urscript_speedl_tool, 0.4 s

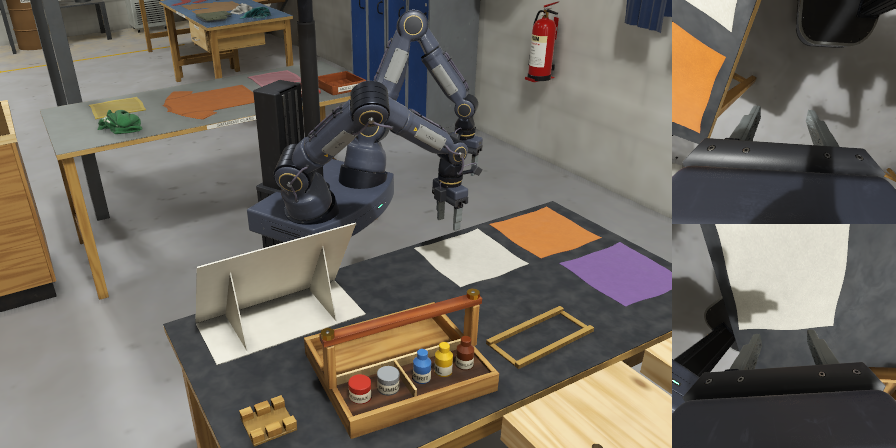R 292 913 1675, 0 100 0, 47 0 -88, 66. L 396 912 2036, 0 100 0, -80 0 60, 66. Base. Camera 1060, -2 48 88, 100 4 0

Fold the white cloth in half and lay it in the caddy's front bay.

speedl(in_tool([0.047, -0.039, -0.001, -0.02, 0.01, -0.19]), a=5) # right
rq_move(101) # right
speedl(in_tool([-0.001, 0.000, 0.000, 0.00, 0.00, 0.00]), a=5) # left
rq_move(102) # left
set_base([0.006, 0.017, -0.172])
